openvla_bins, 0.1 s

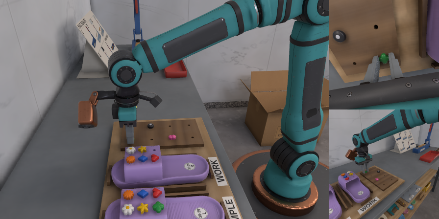R -105 85 781, 0 86 51, 9 50 -86, 21. Camera 512, 0 -86 -50

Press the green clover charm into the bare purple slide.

128 128 128 128 128 128 1
